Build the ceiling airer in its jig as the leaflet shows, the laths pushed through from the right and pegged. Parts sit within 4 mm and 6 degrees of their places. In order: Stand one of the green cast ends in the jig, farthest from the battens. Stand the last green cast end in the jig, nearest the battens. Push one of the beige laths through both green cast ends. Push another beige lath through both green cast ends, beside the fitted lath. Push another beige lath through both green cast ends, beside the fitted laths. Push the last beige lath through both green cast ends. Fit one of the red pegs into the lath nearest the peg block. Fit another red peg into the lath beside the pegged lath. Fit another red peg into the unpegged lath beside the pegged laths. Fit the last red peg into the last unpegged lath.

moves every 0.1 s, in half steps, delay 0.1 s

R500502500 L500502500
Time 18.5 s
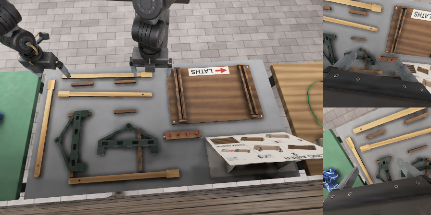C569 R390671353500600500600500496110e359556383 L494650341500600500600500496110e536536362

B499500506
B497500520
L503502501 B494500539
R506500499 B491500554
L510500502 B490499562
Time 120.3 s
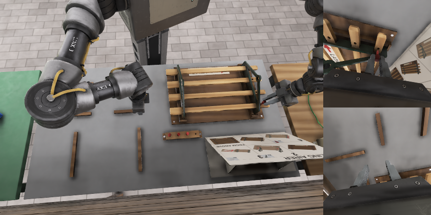C569 R479698326499600500494500600048e436605292 L631705336457590497507500400014e644609393

L500510500
L500512500
L500514500
L498516501
L500514500
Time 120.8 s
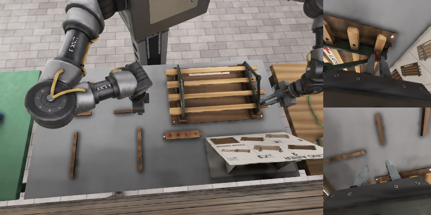C569 R479698326499600500494500600048e436605292 L631708336458591497507500400014e643610392

L500514500
L500514500
L500514500
L500514500
L500514500
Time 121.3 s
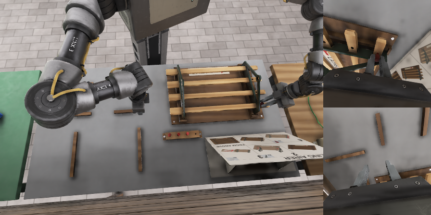C569 R479698326499600500494500600048e436605292 L631711336458591497507500400014e643613391

L500514500500500500514
L500510500
hold
hold
hold
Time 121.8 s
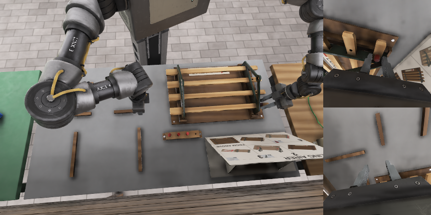C569 R479698326499600500494500600048e436605292 L631713336458591497507500400028e642615391

hold
L511478500
L517456499
L510436493
L488438488
L447452477
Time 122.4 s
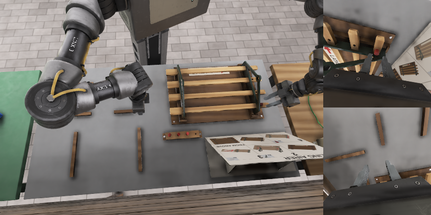C569 R479698326499600500494500600048e436605292 L633704336458591497507500400028e643610392

L409476470
L381498460500502500500
L370514456e466512456
L367524455e456522449
L369524454e450524443
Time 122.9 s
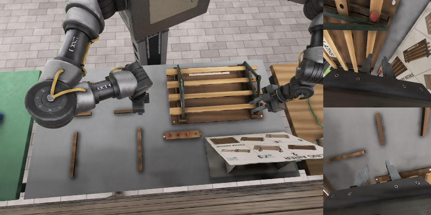C569 R479697326499600500494500600048e436605292 L607700326459591498506500400028e639607386

L372524455e442528446
L370522451e433528440
L370524451e424530439
L370524451e416528440
L370524451e408528444
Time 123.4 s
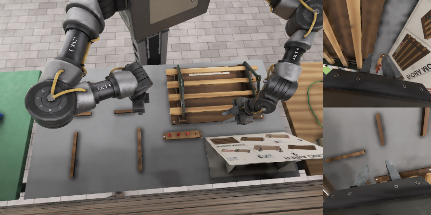C569 R479697326499600500494500600048e436605292 L575706314458591498506501400028e623614372

L373524452498500501500e402526449
L376522455
L387524459
L416528473
L447530483
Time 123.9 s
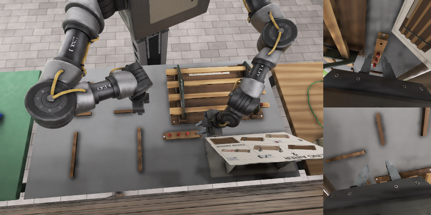C569 R479698326499600500494500600048e436605292 L544712303458591497506500400028e598621359

L480520493
L496510500
hold
hold
hold
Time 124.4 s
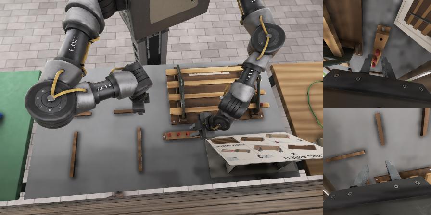C569 R479697326499600500494500600048e436605292 L540715302458591497506500400028e590624357

hold
hold
hold
hold
L493518499
L486536497500498500500
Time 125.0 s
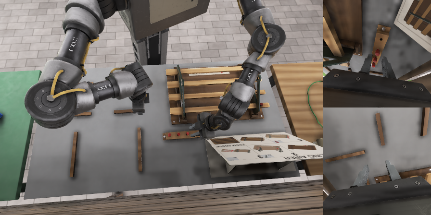C569 R479698326499600500494500600048e436605292 L540715302458591497506500400028e590624357

L482546499
L484538498
L491524499
hold
L500502500500500500500
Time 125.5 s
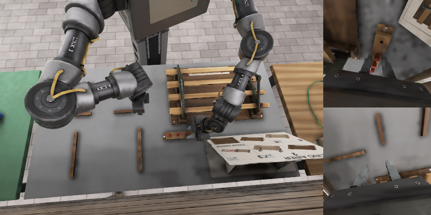C569 R479698326499600500494500600048e436605292 L536723301458591497507500400028e584630357

hold
hold
L502502499500500500472
hold
hold
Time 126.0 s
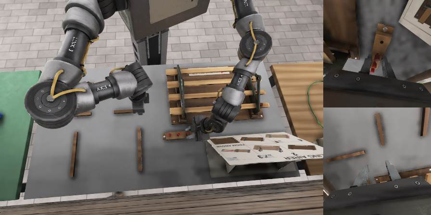C569 R479698326499600500494500600048e436605292 L537723301458591497507500400028e584630357

hold
hold
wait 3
L500480500
L501456502
L506438504
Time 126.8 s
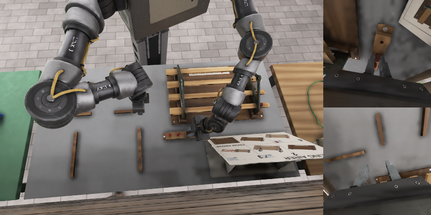C569 R479698326499600500494500600048e436605292 L537722301458591497507500400014e585630357

L515436511
L543438525
L573446543e601452528
L600460555
L612470563
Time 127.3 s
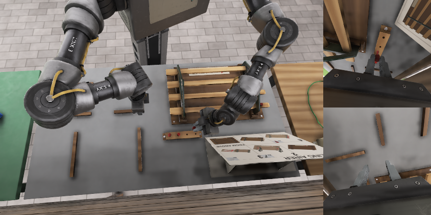C569 R479698326500600500494500600048e436605292 L544707306458591496507499400014e601618359

L615474564
L615472566
L613474567e594468573
L613474565e584466575
L615476564e576466576
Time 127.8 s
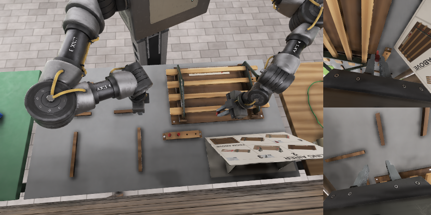C569 R479698326499600500494500600048e436605292 L573699322458591496507499400014e628611375

L615474564e571466579
L613474565
L613474565
L614472562
L613470560
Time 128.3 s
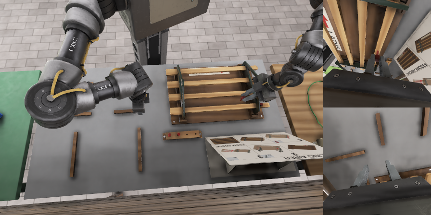C569 R479698326499600500494500600048e436605292 L602692338458591497507500400014e646603396

L611472555
L605482551e524474555
L584514543
L561550535
L527576523
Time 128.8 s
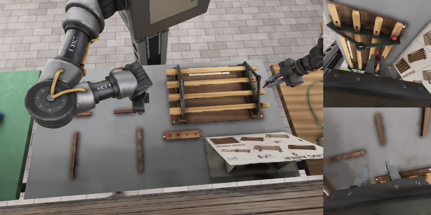C569 R479697326499600500494500600048e436605292 L628687352458590497507500400014e654597412

L504584515
L488572507
L486552502
L489528500
hold
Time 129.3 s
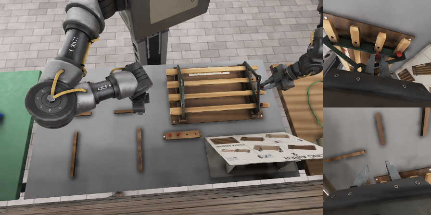C569 R479698326499600500494500600048e436605292 L630704355458591497507500400014e654608411

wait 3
L500502500
hold
hold
L500504500
L501508497
L501512497
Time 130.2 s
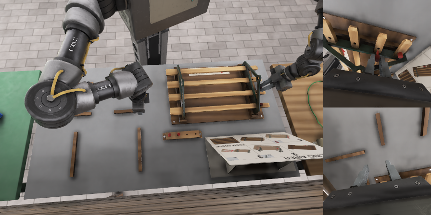C569 R479698326499600500494500600048e436605292 L630705355458591497507500400014e654609411

L501514497
L500514500
L500514500
L500514500
L500514500
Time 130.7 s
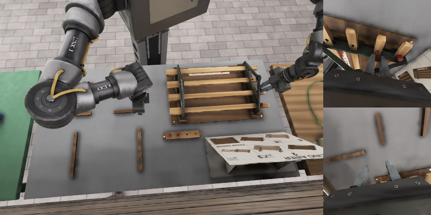C569 R479698326499600500494500600048e436605292 L630708355458591497507500400014e653610410

L500514500
L500514500
L499514503
L499514503
L501514502500500500514
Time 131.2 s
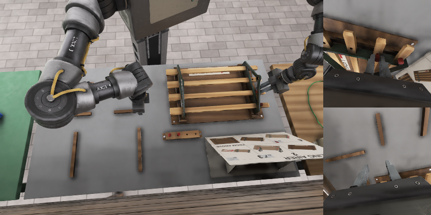C569 R479698326499600500494500600048e436605292 L630711355458591497507500400014e653612409

L500512500
hold
hold
hold
hold
L509478501
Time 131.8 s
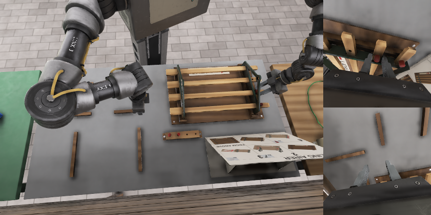C569 R479698326499600500494500600048e436605292 L630713355458591497507500400028e653614409

L518452497
L519420488e506444504
L508404479e499438498
L485400476500498500500e498436501
L457414475
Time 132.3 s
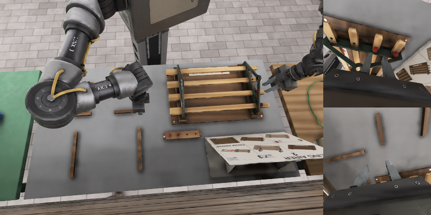C569 R479698326499600500494500600048e436605292 L633699353458591497507500400028e653605410

L421454473500494500500
L396494466501492502500
L382524457501488502500
L377534446500486500500
L377536442500484500500e465536433
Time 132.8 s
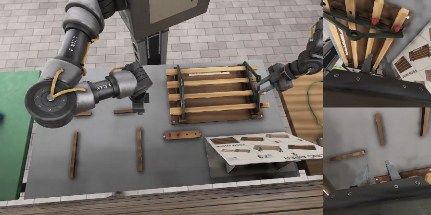C569 R479697326499600500494500600048e436605292 L613690345458591494513500401028e651601406

L379534441500484500500e457532425
L379532441500482500500e449532422
L379534441500482500500
L381532440498482501500
L378536439498482501500
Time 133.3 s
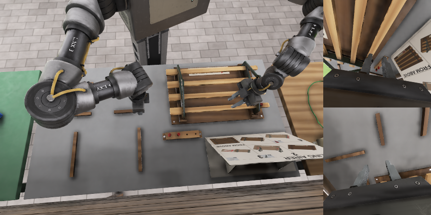C569 R479697326499600500494500600048e436605292 L583698330460591489527500404028e639610387

L380534438498482501500
L378534439500482500500e408534428
L381532440500484500500e402532433
L381532440500486500500e393530437
L384534443498488501500e389532443
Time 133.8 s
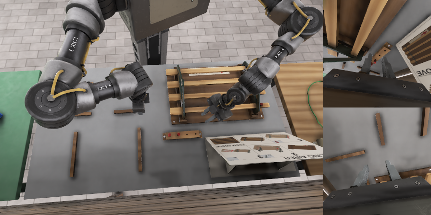C569 R479697326499600500494500600048e436605292 L552706314462591483542501409028e618620368

L394532445497490499500
L423534461
L453532477500496500500
L481524491
hold
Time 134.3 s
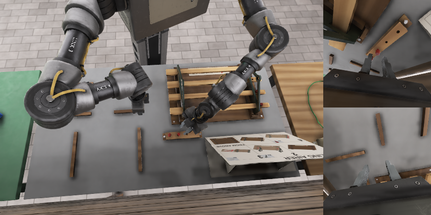C569 R479698326500600500494500600048e436605292 L529714303463591480548501412028e594628359

hold
hold
hold
hold
hold
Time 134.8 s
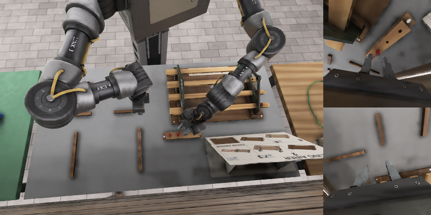C569 R479698326499600500494500600048e436605292 L528715303463591480549500413028e593628358

hold
L496518495
L490536491
L483544490
L485538491497500499500
L491524495
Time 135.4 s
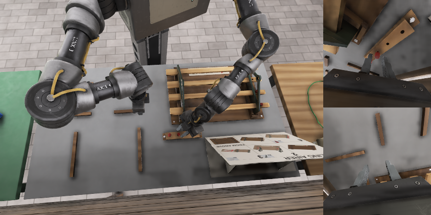C569 R479698326499600500494500600048e436605292 L526720301463591480549501413028e589632358

hold
L500502500500500500500
L501502502500500500472
hold
hold
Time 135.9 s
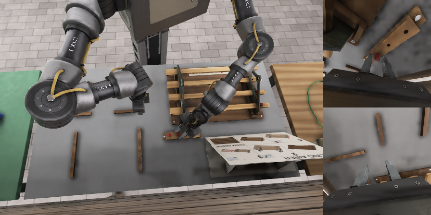C569 R479697326499600500494500600048e436605292 L525723301463591479548500413028e587634358

hold
hold
hold
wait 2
L500478500
L501454502
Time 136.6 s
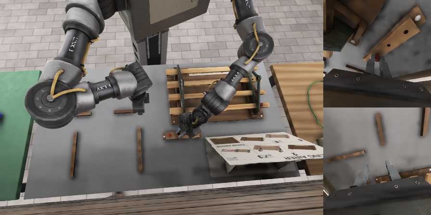C569 R479698326499600500494500600048e436605292 L525723301463591479549500413014e587634358

L509434505
L519430514502502499500
L549434533500504500500e572446510
L577446554501508502500
L604456571501510502500
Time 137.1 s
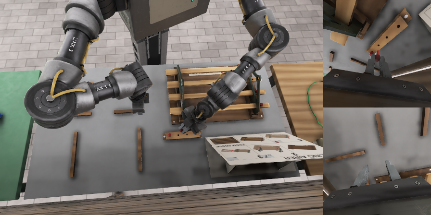C569 R479698326500600500494500600048e436605292 L529708303463591479548499412014e596624359

L612464578503512501500
L615468581502514499500
L613470580502514499500e605464572
L613468580500516500500e603458582
L611470581501516502500
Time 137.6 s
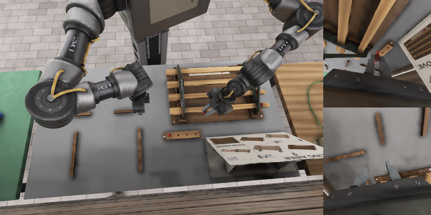C569 R479697326499600500494500600048e436605292 L557698322461591483539499408014e626615374

L615470581503518501500
L617468580502518499500
L615468581502518499500e569464599
L613468582500516500500e563460606
L613468580500516500500
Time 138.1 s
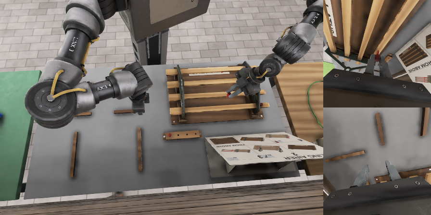C569 R479698326499600500494500600048e436605292 L585689342459591489525499403014e647606398

L615468581502516499500
L613468580503514501500
L609470582503512501500
L607482582502512499500e522478591
L600502577502510499500e515488576
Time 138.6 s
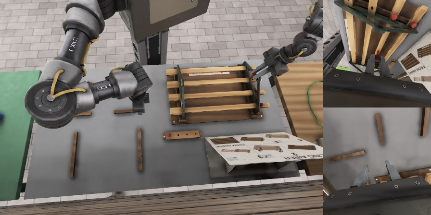C569 R479698326499600500494500600048e436605292 L613681362458590494513500401014e657599424

L580544559500508500500e506512545
L560586538
L530604515
L507598501
L489578496
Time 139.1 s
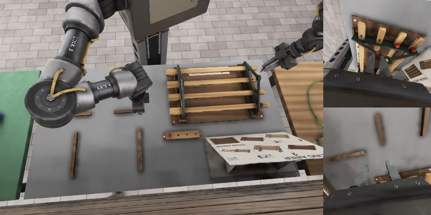C569 R479697326499600500494500600048e436605292 L631693375457590497507500400014e660603434

L483556496499502498500
L488530497
L496512500500500500500
hold
hold
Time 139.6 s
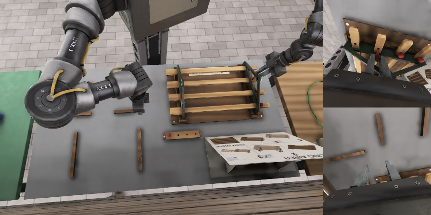C569 R479697326499600500494500600048e436605292 L628705375458591497507500400014e659610430

hold
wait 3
L497504499
L497508499
L496512500499500498500
L498514501
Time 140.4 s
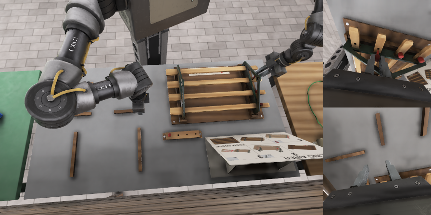C569 R479698326499600500494500600048e436605292 L628706374458590497507500400014e659610430

L498514501
L500514500
L500514500
L500514500
L500514500
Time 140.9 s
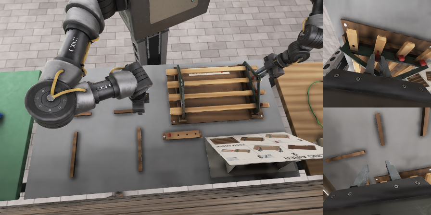C569 R479697326499600500494500600048e436605292 L628709374458591497507500400014e659612429

L500514500
L500514500
L500514500
L500514500500500500514
hold
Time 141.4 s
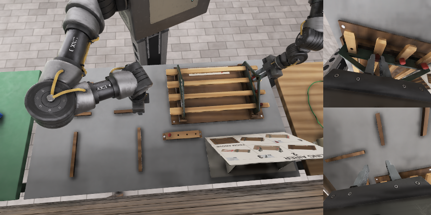C569 R479698326499600500494500600048e436605292 L628712374458591497507500400014e659614428

hold
L500502500
hold
hold
L509480501e503478501
L516454502e507468510
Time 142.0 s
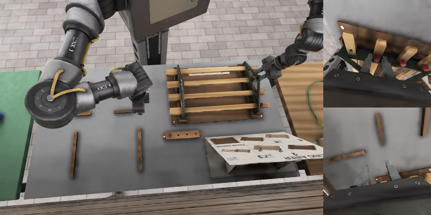C569 R479698326499600500494500600048e436605292 L628713374458591497507500400028e659614428

L522420501e508452523
L520400500
L504390494
L480398485503498501500
L445430467503496501500
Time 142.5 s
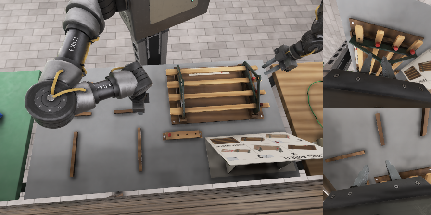C569 R479697326499600500494500600048e436605292 L631690374458591496507499400028e660603433

L417470453502494499500
L396504440500494500500e487502434
L388522433500492500500e482512416
L388530431501488502500e474520409
L387532429499486503500
